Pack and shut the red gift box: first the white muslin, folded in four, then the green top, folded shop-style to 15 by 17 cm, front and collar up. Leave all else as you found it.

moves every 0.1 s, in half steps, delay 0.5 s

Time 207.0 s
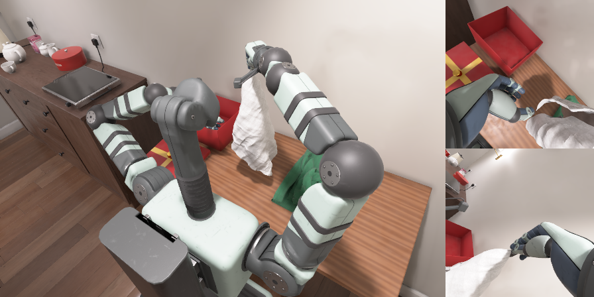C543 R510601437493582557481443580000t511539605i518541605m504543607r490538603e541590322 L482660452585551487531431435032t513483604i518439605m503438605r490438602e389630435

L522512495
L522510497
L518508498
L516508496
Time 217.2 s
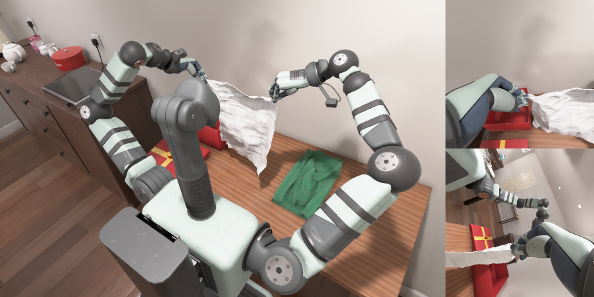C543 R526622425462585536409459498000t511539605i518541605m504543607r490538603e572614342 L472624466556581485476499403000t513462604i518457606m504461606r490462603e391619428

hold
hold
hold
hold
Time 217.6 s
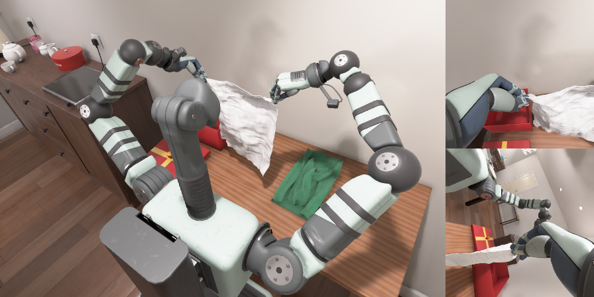C543 R527623425462585536408460497000t511539605i518541605m504543607r490538603e572615342 L472623466555582485475500403000t513462604i518457606m504461606r490462603e391618428

hold
hold
hold
hold
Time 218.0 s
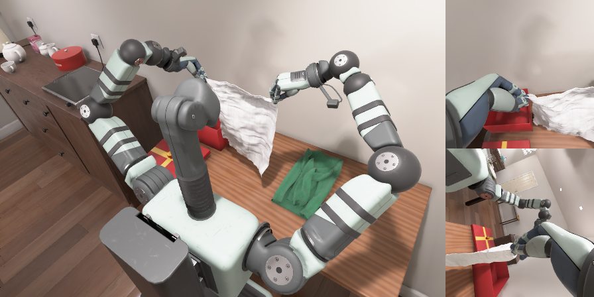C543 R527623425462585536408460497000t511539605i518541605m504543607r490538603e572615342 L472623466555582485475500403000t513462604i518457606m504461606r490462603e391619428

hold
hold
hold
hold
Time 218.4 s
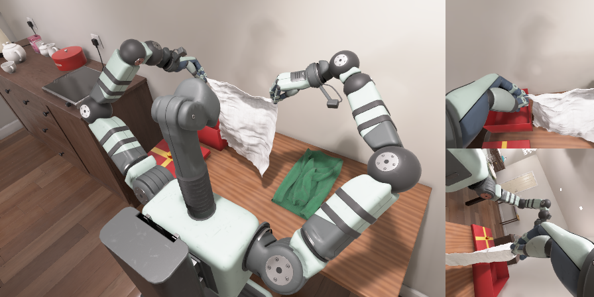C543 R527623425462585536408460497000t511539605i518541605m504543607r490538603e572615342 L472623466555582485475500403000t513462604i518457606m504461606r490462603e391619428

hold
hold
hold
hold
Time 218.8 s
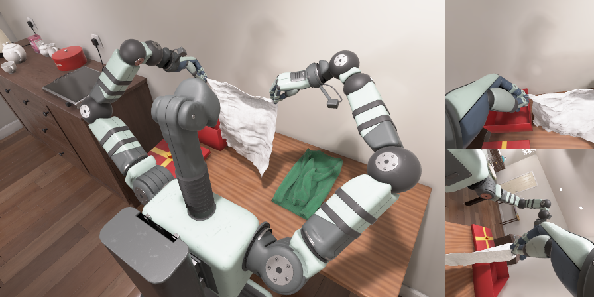C543 R527623425462585536408460497000t511539605i518541605m504543607r490538603e572615342 L472623466555582485475500403000t513462604i518457606m504461606r490462603e391619428

hold
hold
hold
hold
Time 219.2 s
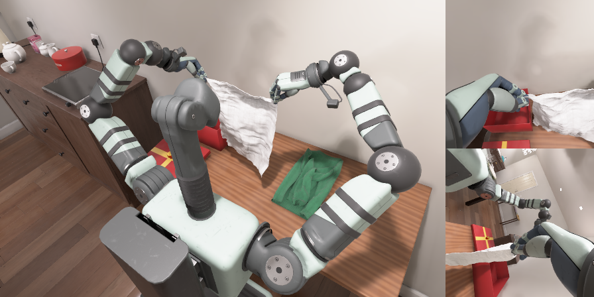C543 R527623425462585536408460497000t511539605i518541605m504543607r490538603e572615342 L472623466555582485475500403000t513462604i518457606m504461606r490462603e391619428

hold
hold
hold
hold
hold
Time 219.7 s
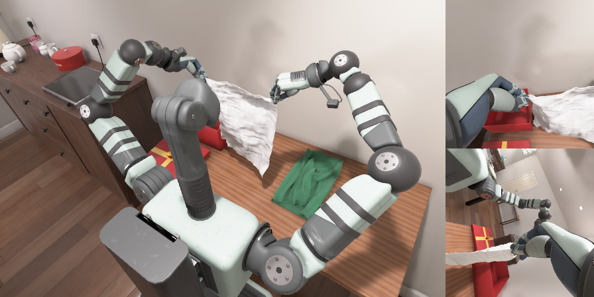C543 R527623425462585536408460497000t511539605i518541605m504543607r490538603e572615342 L472623466555582485475500403000t513462604i518457606m504461606r490462603e391619428

hold
hold
hold
hold
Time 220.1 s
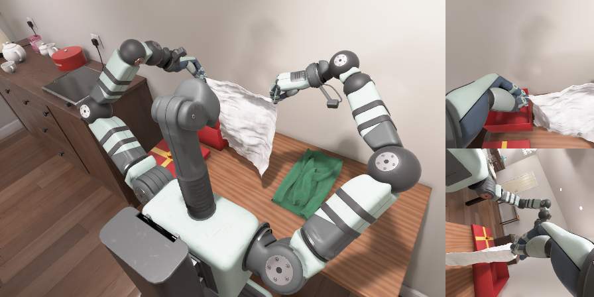C543 R527623425462585536408460497000t511539605i518541605m504543607r490538603e572615342 L472623466555582485475500403000t513462604i518457606m504461606r490462603e391619428

hold
hold
hold
hold
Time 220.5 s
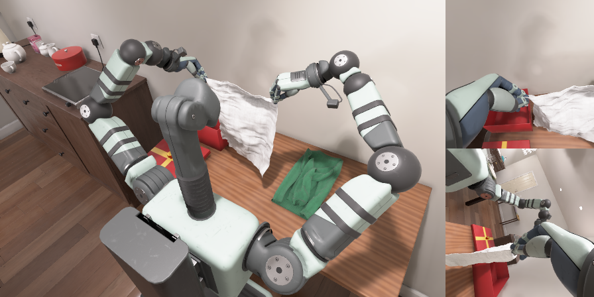C543 R527623425462585536408460497000t511539605i518541605m504543607r490538603e572615342 L472623466555582485475500403000t513462604i518457606m504461606r490462603e391619428

hold
hold
hold
hold
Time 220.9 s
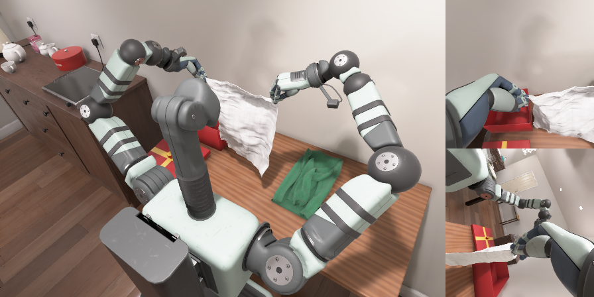C543 R527623425462585536408460497000t511539605i518541605m504543607r490538603e572615342 L472623466555582485475500403000t514462604i518456606m504461606r490462603e391618428

hold
hold
hold
hold
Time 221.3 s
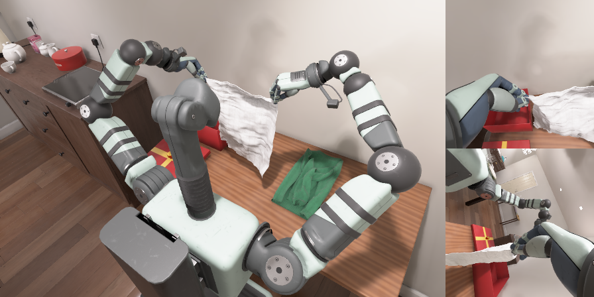C543 R527623425462585536408460497000t511539605i518541605m504543607r490538603e572615342 L472623466555582485475500403000t514462604i518457606m504461606r490462603e391619428

hold
hold
hold
hold
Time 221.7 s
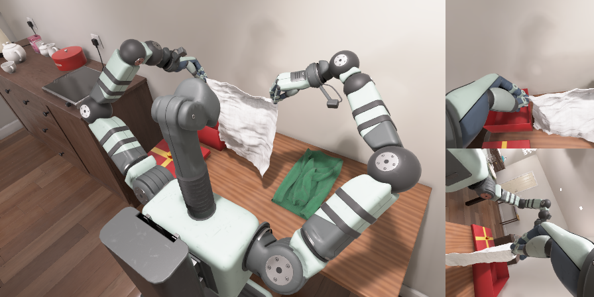C543 R527623425462585536408460497000t511539605i518541605m504543607r490538603e572615342 L472623466555582485475500403000t514462604i518457606m504461606r490462603e391619428

hold
hold
hold
hold
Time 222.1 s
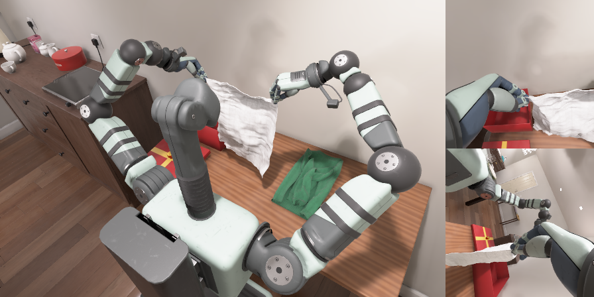C543 R527623425462585536408460497000t511539605i518541605m504543607r490538603e572615342 L472623466555582485475500403000t514462604i518457606m504461606r490462603e391619428

hold
hold
hold
hold
hold
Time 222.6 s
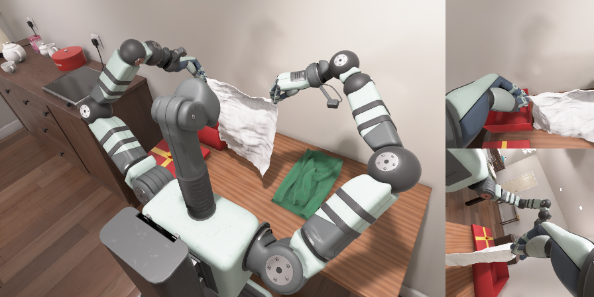C543 R527623425462585536408460497000t511539605i518541605m504544607r490538603e572615342 L472623466555582485475500403000t514462604i518457606m504461606r490462603e391619428

hold
Re506508501
hold
R502500498 L502498500500502500500
R506498503500500498500 L507498505
R509498509 L509498509502502502500
R507500509500502498500 L509498509502502502500
R509500509 L509498511500502502500
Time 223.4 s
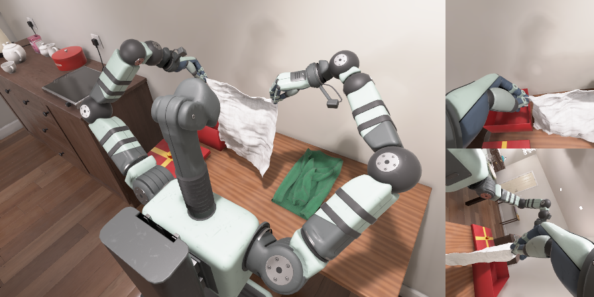C543 R527623425462585536408460497000t511539605i518541605m504543607r490538603e572615342 L472623466555582485475500403000t514462604i518457606m504461606r490462603e391619428

R509498509498502498500 L509498511500504502500
R511500511498502498500 L509498511502504502500
R512500513500502498500 L512500513502504502500
R512500513500504498500 L512500513502502504500
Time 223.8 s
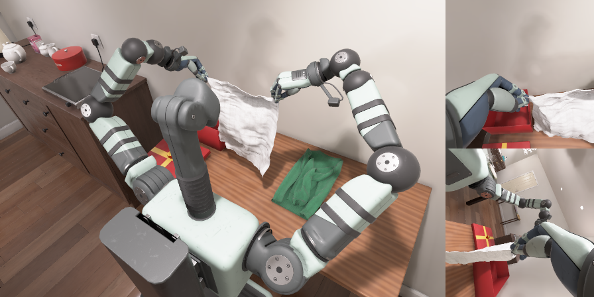C543 R528623427462586535408461497000t511539605i518541605m504543607r490538603e572615343 L473623468554583485474500404000t514462604i518457606m504461606r490462603e392618428

R512500513 L512500513501502504500
R512500513498502498500 L514498514502504502500
R514500512498502498500 L514500514502504502500
R514500514498504498500 L512502517501504504500
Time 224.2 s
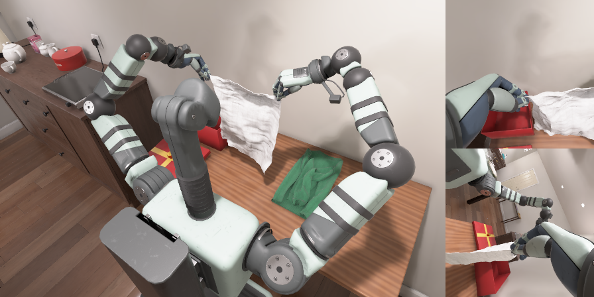C543 R530623429464586535408462499000t511539605i518541605m504544607r490538603e571615346 L475623471553583484471500404000t514462604i518457606m504461606r490462603e394617429

R514500514500504498500 L512500515501504504500
R512502515499502496500 L514500514502504504500
R512502515498502496500 L516500514502506504500
R514502516498504498500 L514502516
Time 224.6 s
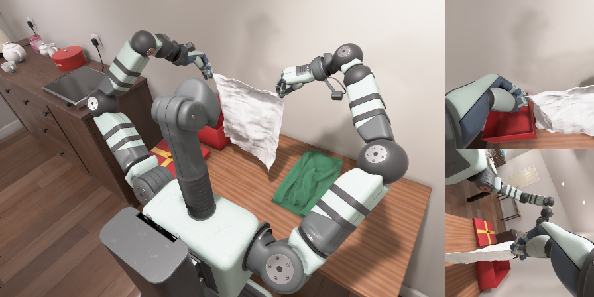C543 R533624433466587535407463501000t511539605i518541605m504543607r490538603e569616349 L478623474551585484469500405000t513462604i518457606m504461606r490462603e398615430

R514504514498504498500 L514504516502504502500
R514504514499504496500 L514502516502506504500
R514502514499504496500 L514502516502504504500
R514504514 L514504514502502502500
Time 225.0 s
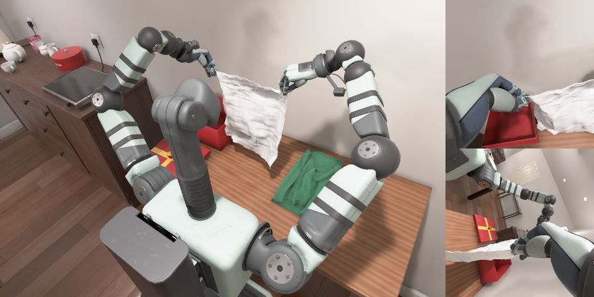C543 R536624437468588535406465503000t511539605i518541605m504543607r490538603e567616353 L480624478548586483466500406000t514462604i518456606m504461606r490462603e402613431

R514508516 L514506516500502502500
R514512516e484512530 L514510518
R516514518e480514531 L516514518
R514518516 L514518516
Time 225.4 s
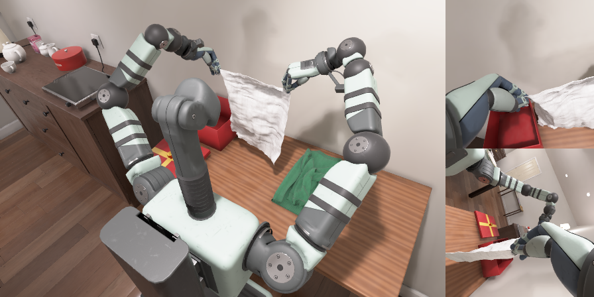C543 R539625441471589534406467506000t511539605i518541605m504543607r490538603e565617358 L484625483545588482462500407000t514462604i518457606m504462605r490462603e406611432

R512520515 L512520517
R512522513 L512522515
R511524509 L511524511
R506524503 L507522505
